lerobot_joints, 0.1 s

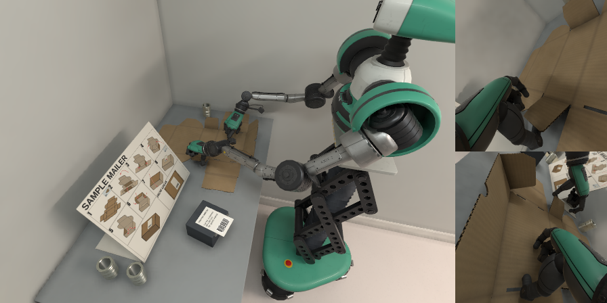R joints 19 21 -13 74 58 -69 -72, 487 -196 4, 8 -1 -100, 36 93 2, 35, tips 14 13 111, 15 81 112, 6 44 74, -10 40 66, -22 39 60. L joints 42 13 -55 57 26 -28 3, 623 28 37, 32 2 -95, -76 59 -25, 37, tips 15 -11 112, 15 -82 113, 6 -43 74, -10 -40 66, -22 -39 60. Torso joints 410. Base. Camera 317 809 878, 14 -71 -69, -98 -21 2
{"right_j1.pos": 18.7, "right_j2.pos": 21.1, "right_j3.pos": -13.3, "right_j4.pos": 73.6, "right_j5.pos": 57.9, "right_j6.pos": -69.0, "right_j7.pos": -71.6, "right_grip.pos": 36, "right_thumb_x.pos": 13.8, "right_thumb_y.pos": 12.6, "right_thumb_z.pos": 110.5, "right_index_x.pos": 15.3, "right_index_y.pos": 81.4, "right_index_z.pos": 111.9, "right_middle_x.pos": 6.2, "right_middle_y.pos": 43.8, "right_middle_z.pos": 74.1, "right_ring_x.pos": -10.0, "right_ring_y.pos": 40.3, "right_ring_z.pos": 65.7, "right_little_x.pos": -21.6, "right_little_y.pos": 38.9, "right_little_z.pos": 59.5, "left_j1.pos": 42.3, "left_j2.pos": 12.6, "left_j3.pos": -55.2, "left_j4.pos": 57.0, "left_j5.pos": 26.1, "left_j6.pos": -27.7, "left_j7.pos": 3.5, "left_grip.pos": 38, "left_thumb_x.pos": 14.8, "left_thumb_y.pos": -11.2, "left_thumb_z.pos": 112.0, "left_index_x.pos": 15.4, "left_index_y.pos": -82.0, "left_index_z.pos": 112.7, "left_middle_x.pos": 6.3, "left_middle_y.pos": -43.4, "left_middle_z.pos": 74.5, "left_ring_x.pos": -10.0, "left_ring_y.pos": -40.4, "left_ring_z.pos": 66.4, "left_little_x.pos": -21.7, "left_little_y.pos": -39.4, "left_little_z.pos": 59.6, "t1.pos": 410.5, "forward.pos": 0.0, "left.pos": 0.0, "turn_left.pos": 0.0}

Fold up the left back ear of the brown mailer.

{"right_j1.pos": 19.6, "right_j2.pos": 20.2, "right_j3.pos": -14.5, "right_j4.pos": 70.3, "right_j5.pos": 56.4, "right_j6.pos": -67.9, "right_j7.pos": -71.9, "right_grip.pos": 45, "right_thumb_x.pos": 15.5, "right_thumb_y.pos": 10.8, "right_thumb_z.pos": 111.6, "right_index_x.pos": 12.2, "right_index_y.pos": 94.9, "right_index_z.pos": 115.8, "right_middle_x.pos": 6.2, "right_middle_y.pos": 43.8, "right_middle_z.pos": 74.2, "right_ring_x.pos": -10.0, "right_ring_y.pos": 40.3, "right_ring_z.pos": 65.9, "right_little_x.pos": -21.3, "right_little_y.pos": 38.9, "right_little_z.pos": 59.6, "left_j1.pos": 43.6, "left_j2.pos": 10.8, "left_j3.pos": -54.6, "left_j4.pos": 57.5, "left_j5.pos": 24.7, "left_j6.pos": -30.7, "left_j7.pos": 4.6, "left_grip.pos": 37, "left_thumb_x.pos": 15.9, "left_thumb_y.pos": -12.1, "left_thumb_z.pos": 111.5, "left_index_x.pos": 15.4, "left_index_y.pos": -82.0, "left_index_z.pos": 112.7, "left_middle_x.pos": 6.3, "left_middle_y.pos": -43.4, "left_middle_z.pos": 74.6, "left_ring_x.pos": -10.0, "left_ring_y.pos": -40.4, "left_ring_z.pos": 66.5, "left_little_x.pos": -21.5, "left_little_y.pos": -39.5, "left_little_z.pos": 59.5, "t1.pos": 409.9, "forward.pos": 0.0, "left.pos": 0.0, "turn_left.pos": 0.0}
